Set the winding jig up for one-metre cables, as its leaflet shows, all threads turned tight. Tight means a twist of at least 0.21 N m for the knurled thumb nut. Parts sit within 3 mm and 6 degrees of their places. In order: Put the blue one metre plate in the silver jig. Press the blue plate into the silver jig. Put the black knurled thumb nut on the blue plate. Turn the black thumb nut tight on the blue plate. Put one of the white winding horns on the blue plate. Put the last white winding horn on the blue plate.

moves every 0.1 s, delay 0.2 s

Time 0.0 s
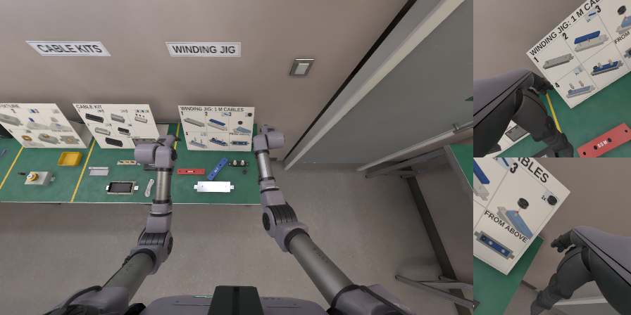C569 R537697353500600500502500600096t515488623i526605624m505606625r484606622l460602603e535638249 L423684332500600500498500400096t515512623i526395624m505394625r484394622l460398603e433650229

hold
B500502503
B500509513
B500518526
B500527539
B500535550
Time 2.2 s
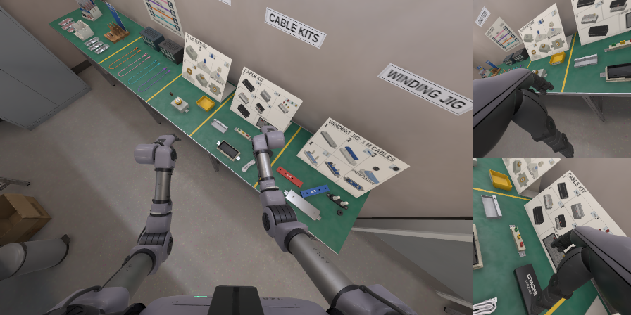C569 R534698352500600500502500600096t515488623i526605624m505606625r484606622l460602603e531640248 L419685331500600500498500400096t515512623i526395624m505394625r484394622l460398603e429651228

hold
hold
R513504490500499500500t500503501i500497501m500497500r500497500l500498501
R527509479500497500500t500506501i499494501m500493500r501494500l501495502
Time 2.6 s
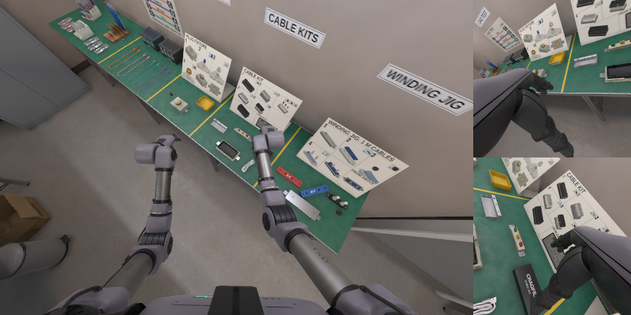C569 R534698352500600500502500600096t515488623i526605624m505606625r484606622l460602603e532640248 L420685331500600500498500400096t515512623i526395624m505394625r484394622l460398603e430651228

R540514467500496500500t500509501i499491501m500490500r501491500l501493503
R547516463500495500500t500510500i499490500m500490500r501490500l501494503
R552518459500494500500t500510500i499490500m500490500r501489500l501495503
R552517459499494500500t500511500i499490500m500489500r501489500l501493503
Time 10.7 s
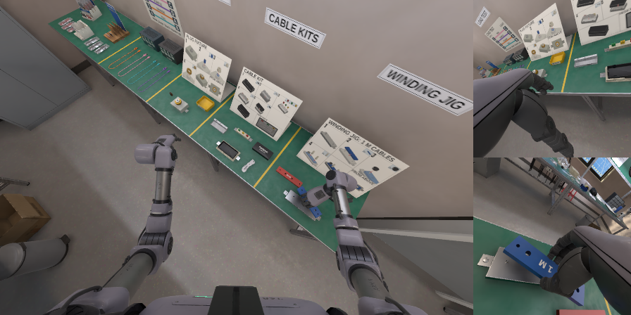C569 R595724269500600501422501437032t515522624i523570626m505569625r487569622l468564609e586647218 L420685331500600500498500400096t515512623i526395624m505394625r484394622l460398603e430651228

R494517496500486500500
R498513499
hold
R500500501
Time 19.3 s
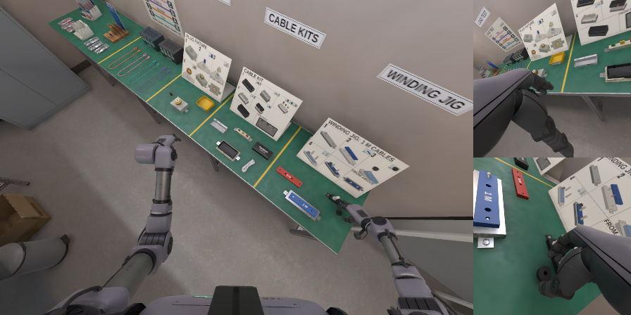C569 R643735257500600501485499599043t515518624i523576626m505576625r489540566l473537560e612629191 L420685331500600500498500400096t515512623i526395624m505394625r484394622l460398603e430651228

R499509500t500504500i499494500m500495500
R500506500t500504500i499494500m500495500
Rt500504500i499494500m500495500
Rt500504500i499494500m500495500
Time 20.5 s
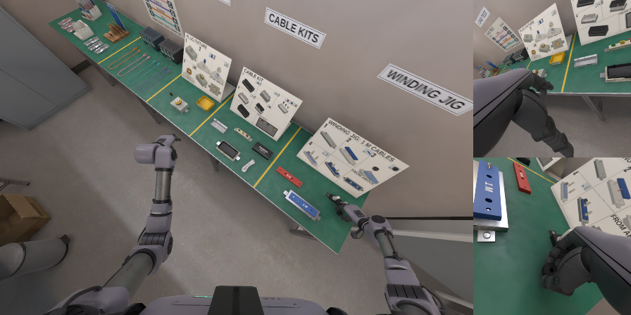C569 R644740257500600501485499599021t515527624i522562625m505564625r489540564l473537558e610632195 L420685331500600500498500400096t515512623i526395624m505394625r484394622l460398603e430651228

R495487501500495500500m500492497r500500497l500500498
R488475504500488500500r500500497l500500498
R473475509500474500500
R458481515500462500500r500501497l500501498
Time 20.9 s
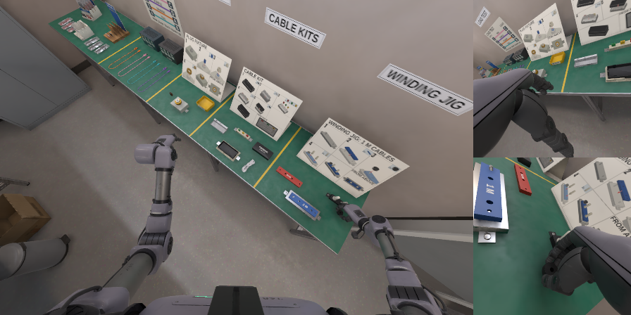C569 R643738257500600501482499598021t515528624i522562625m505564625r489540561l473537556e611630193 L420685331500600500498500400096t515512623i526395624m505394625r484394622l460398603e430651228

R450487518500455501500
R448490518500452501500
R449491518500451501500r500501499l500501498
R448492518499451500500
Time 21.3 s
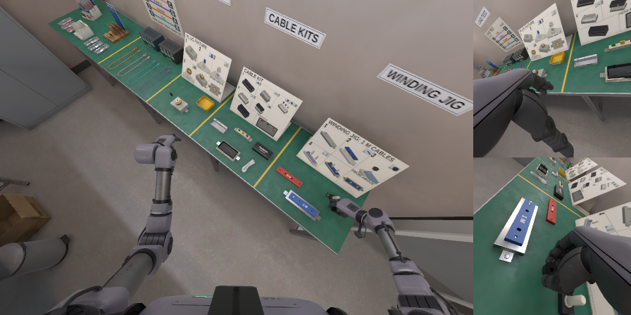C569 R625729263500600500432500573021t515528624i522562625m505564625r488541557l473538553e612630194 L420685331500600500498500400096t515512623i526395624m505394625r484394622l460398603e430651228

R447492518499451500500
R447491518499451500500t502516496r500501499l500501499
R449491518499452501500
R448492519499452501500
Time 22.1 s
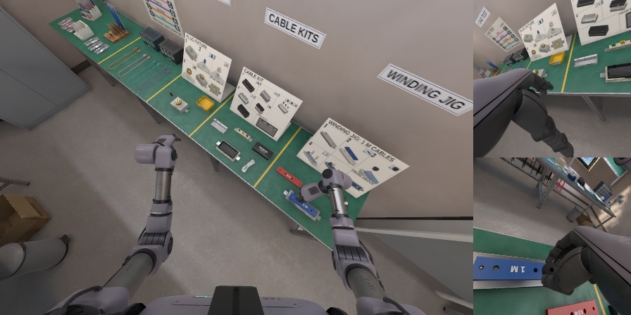C569 R584723277500600501414500449021t515528624i522562625m505564625r488543556l472540551e578649223 L420685331500600500498500400096t515512623i526395624m505394625r484394622l460398603e430651228

R499513500
R499506500
hold
hold
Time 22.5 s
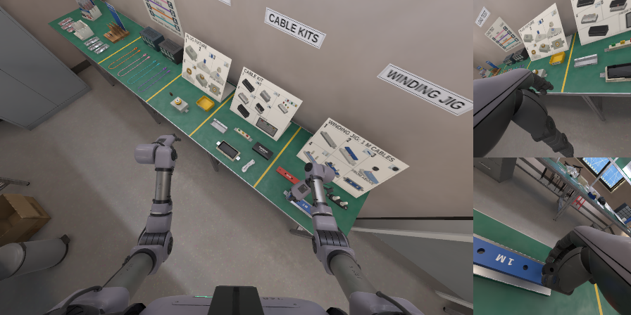C569 R580729278500600500422500437021t515528624i522562625m505564625r488543556l472540551e573649228 L420685331500600500498500400096t515512623i526395624m505394625r484394622l460398603e430651228

hold
hold
R501501499
R501503499
R501504499
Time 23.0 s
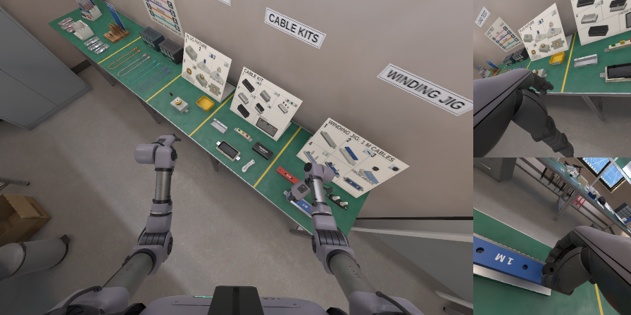C569 R580729278500600500422500437021t515528624i522562625m505564625r488543556l472540551e573649229 L420685331500600500498500400096t515512623i526395624m505394625r484394622l460398603e430651228

R500504500
R500505500
R500505500
R500505500
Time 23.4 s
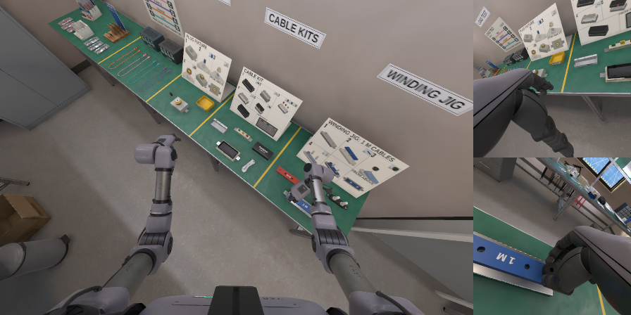C569 R580731278500600500422500437021t515528624i522562625m505564625r488543556l472540551e573649230 L420685331500600500498500400096t515512623i526395624m505394625r484394622l460398603e430651228

R500505500
R500500500
R500499500
hold
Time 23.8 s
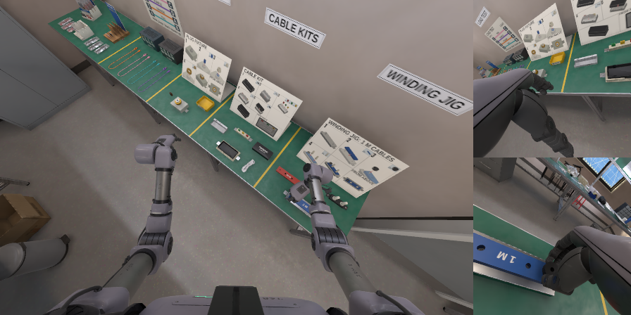C569 R580732278500600500422500437020t515528624i522562625m505564625r488543556l472540551e572648230 L420685331500600500498500400096t515512623i526395624m505394625r484394622l460398603e430651228

hold
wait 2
R500500501500512500500
R499501502500525500500
R499501502501540500500
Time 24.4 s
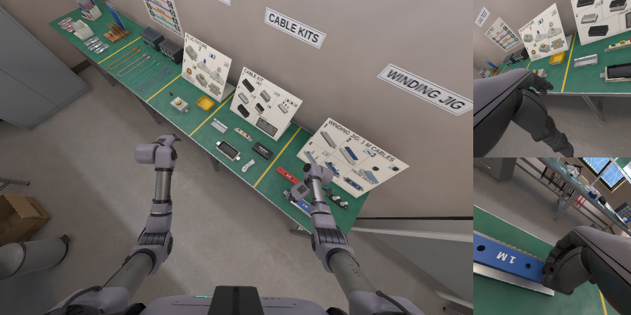C569 R580732278500600499419500442020t515528624i522562625m505564625r488543556l472540551e573649229 L420685331500600500498500400096t515512623i526395624m505394625r484394622l460398603e430651228

R499501502501552500500
R499501501501557500500
R499501502501559500500
R499501502501559500500
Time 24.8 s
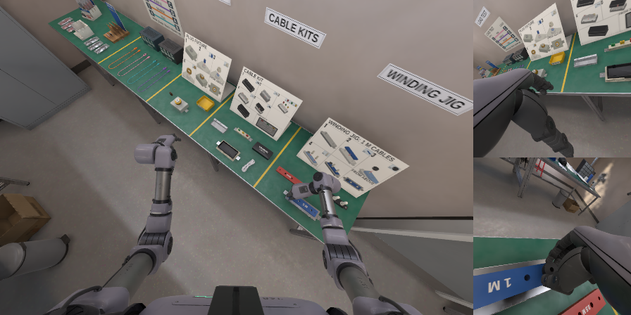C570 R579732278501600499400501505020t516528624i522562625m505564625r488543556l472540551e582649212 L420685331500600500498500400096t515512623i526395624m505394625r484394622l460398603e429651229

R499501502501560500500
R500501502502560500500
R500501502502559500500
R501500502502554500500
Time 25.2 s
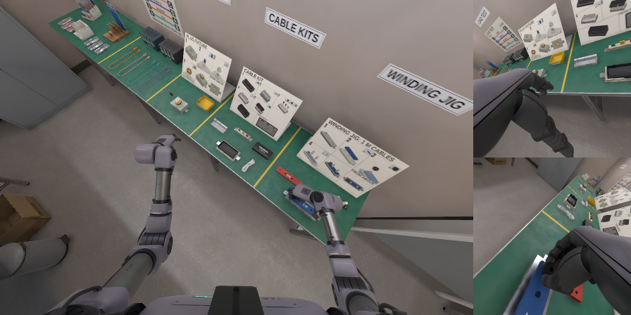C570 R579732279500600499438501579020t516528624i522562625m505564625r488543556l472540551e580649191 L420685331500600500498500400096t515512623i526395624m505394625r484394622l460398603e429651229

R501500502501550499500t500516495
R501500501501546499500
R501500501501546498500
R501501501501545498500
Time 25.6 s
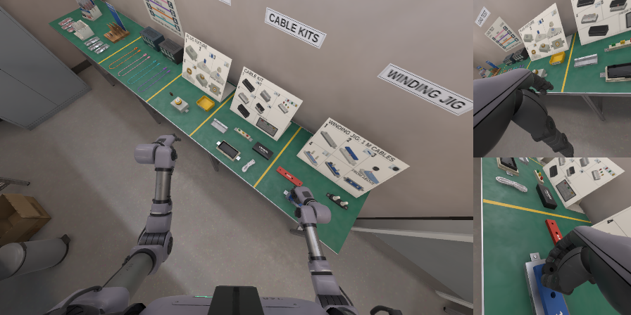C570 R579732279499600499506501600021t515527624i522562625m505564625r488543556l472540551e564651183 L420685331500600500498500400096t515512623i526395624m505394625r484394622l460398603e430651228

R501501501500547499500
R501500501500550499500
R501501500500554499500
R501501500500557499500
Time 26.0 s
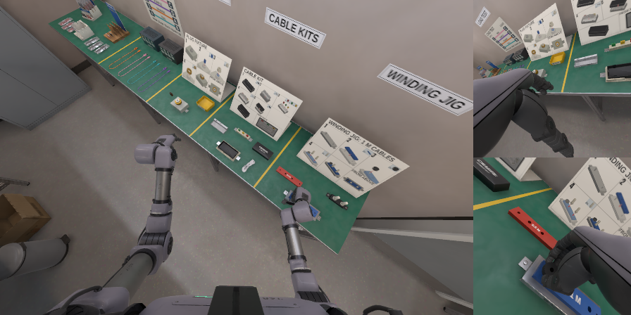C569 R579732280499600500567500574020t515527624i522562625m505564625r488543556l472540551e551653187 L420685331500600500498500400096t515512623i526395624m505394625r484394622l460398603e430651228

R502500500500557500500
R501500500499558500500
R501501499499559500500
R501501499499558500500
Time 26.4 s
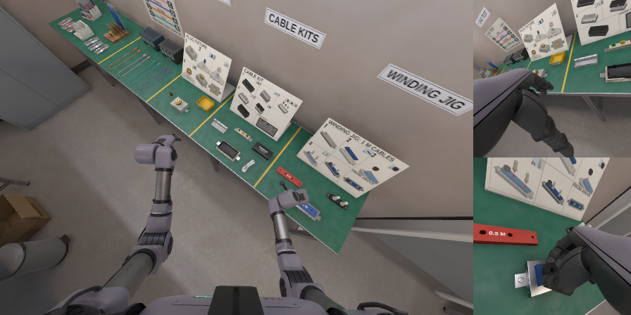C569 R580732280500600501600500500021t514527624i522561625m505564625r488543556l472540551e543655203 L420685331500600500498500400096t515512623i526395624m505394625r484394622l460398603e430651228

R500500499499552500500
R499500499499540501500
R499500499499525501500
hold
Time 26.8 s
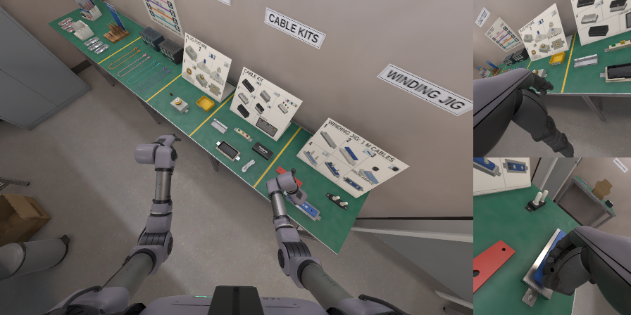C569 R580732279501600501575500434020t514527624i522561625m505564625r488543556l472540551e546653222 L420685331500600500498500400096t515512623i526395624m505394625r484394622l460398603e430651228

hold
hold
Rt503515496
Rt501507499i500496499m500496499
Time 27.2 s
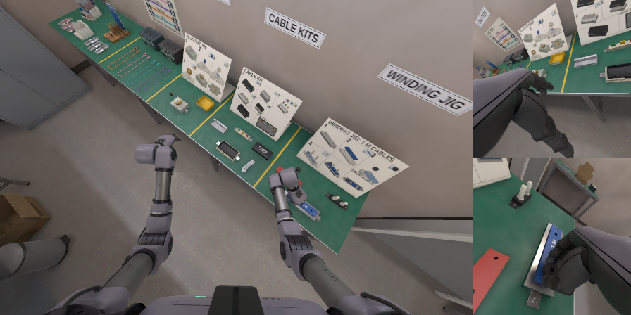C569 R580732279501600500569499427021t514527624i522561625m505564625r488543556l472540551e547652225 L420685331500600500498500400096t515512623i526395624m505394625r484394622l460398603e430651228

Rt499500500i500501500m500500501
R499500500500498501500t499500500m500501500
R499500500500494500500t500499500
R499500500500483500500i500500499m500501499
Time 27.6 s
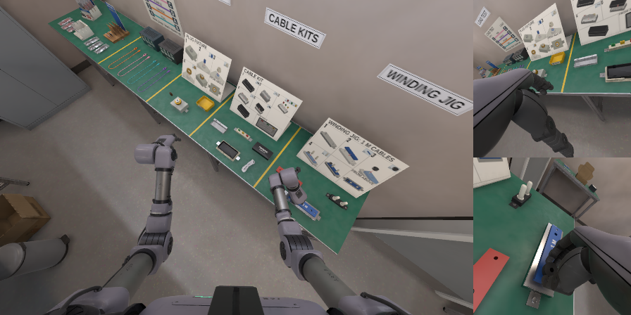C569 R580732279500600500569500428023t514526624i522563626m505566626r488543556l472540551e547652224 L420685331500600500498500400096t515512623i526395624m505394625r484394622l460398603e430651228

R499500501500471500500t500498500i500501500m500502500
R499500501500458500500t500495500i501505500m500505500r500500501l500500501
R499500500500448500500t500494500i501509500m500505500r500499505l500499504
R499500499500443500500t500497500l501498505
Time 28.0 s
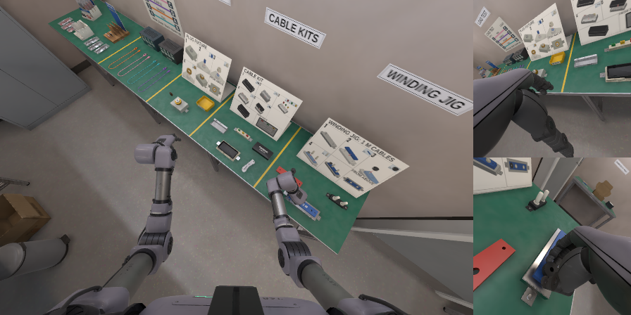C569 R580732280500600500591500459028t514524624i522566626m505568625r488543556l472540551e544654215 L420685331500600500498500400096t515512623i526395624m505394625r484394622l460398603e430651228

R499500499501442500500t501500500i500504500r500499505l501498506
R499500500501442500500r500499505
R499500500501443500500i500499500r500499505l500500503
R500499500501446500500l500500502
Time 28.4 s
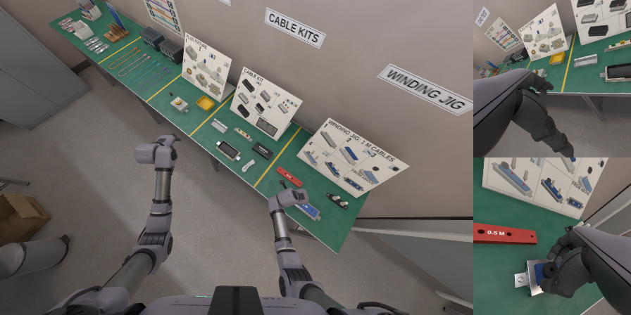C569 R579732280500600499592501540036t515521624i523573625m505572625r489541562l473537557e545654195 L420685331500600500498500400096t515512623i526395624m505394625r484394622l460398603e430651229

R500499499502448500500r500499502
R500499499502452501500
R501499499501454501500
R501499500500455501500
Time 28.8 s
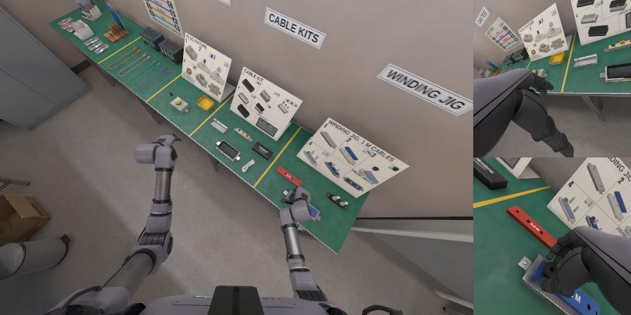C569 R579732279500600500540500591035t515522624i523572625m505572625r489540566l473537559e555652183 L420685331500600500498500400096t515512623i526395624m505394625r484394622l460398603e430651228

R501500500500455501500
R500500500500452501500
R500499500500449501500
R500498500500444501500
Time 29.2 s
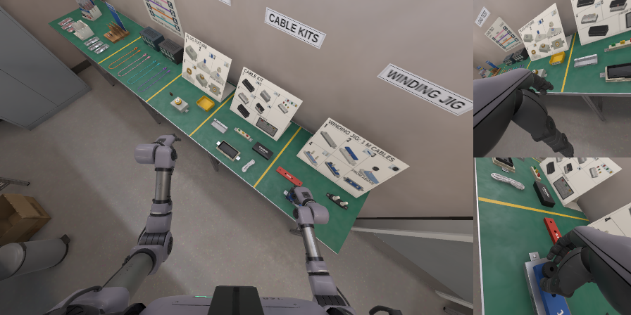C569 R579732279501600500476501597035t515522624i523572625m505572625r489540566l473537559e571651184 L420685331500600500498500400096t515512623i526395624m505394625r484394622l460398603e430651228

R501498500500442502500
R501498500499441502500
R501499500499441502500
R500499501499442501500
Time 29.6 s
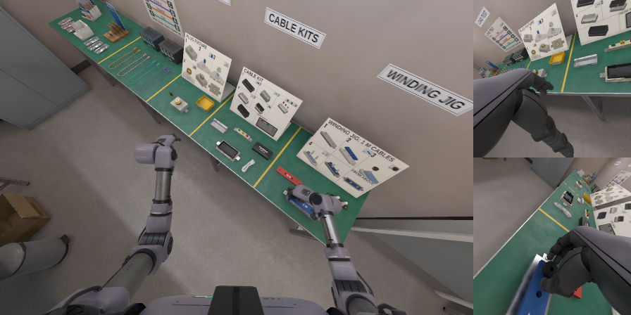C569 R579732278501600500414501550035t515522624i523572625m505572625r489540566l473538559e584649198 L420685331500600500498500400096t515512623i526395624m505394625r484394622l460398603e430651228

R501499501499442501500
R501499500498443501500
R500498500498451500500
R499498501498462500500
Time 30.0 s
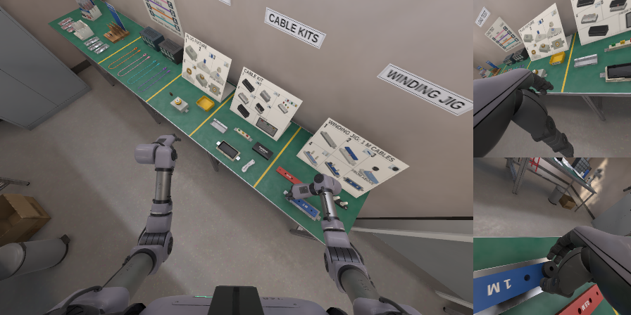C569 R580732278500600501402500480035t515522624i523572625m505572625r489540566l473538559e581649215 L420685331500600500498500400096t515512623i526395624m505394625r484394622l460398603e430651228

R500499500499476500500
R501499500499490500500
hold
hold
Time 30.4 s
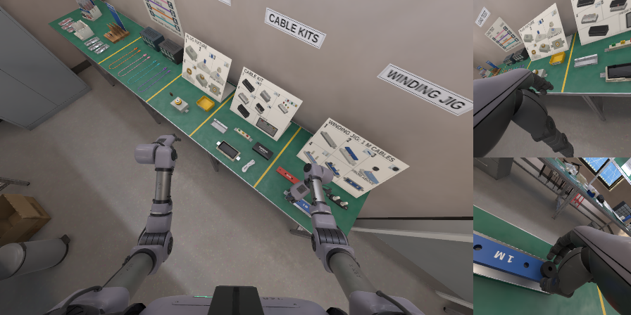C569 R580732279499600500422500437035t515522624i523572625m505572625r489540566l473538559e572648230 L420685331500600500498500400096t515512623i526395624m505394625r484394622l460398603e430651228

Ri500499500
Rt500504500i500496500m500496500
Rt500505500i500495500
Ri500495500m500495500
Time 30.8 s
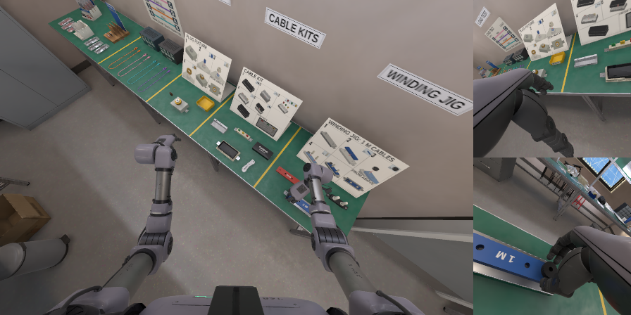C569 R580732278499600500422499437034t515522624i523571625m505571625r489540566l473538559e572648230 L420685331500600500498500400096t515512623i526395624m505394625r484394622l460398603e430651228

Rt500504500i500495500m500495500
Rt500504500i500495500m500495500
Rt500499500i499494500m500500501
Rt500505499i500498499m500498499
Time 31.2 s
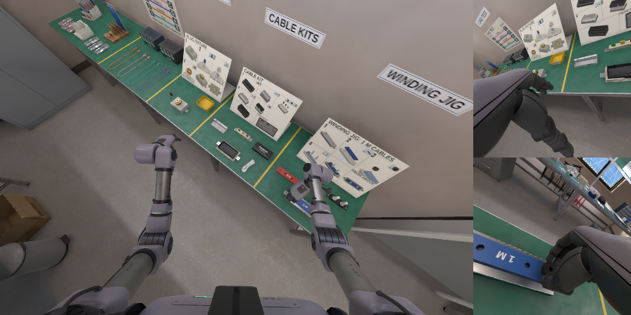C569 R580732278499600500422499437024t515526625i522565626m505566626r489540566l473538559e572648230 L420685331500600500498500400096t515512623i526395624m505394625r484394622l460398603e430651228

Rt501512497i500495498m500495498r500500497l500500498
Rt501517495i500494497m500493496
Rt501512497i500495499m500495498r500500497l500500497
R500500501500508500500i500495499r500500497
R499500500500520500500r500500497l500500498
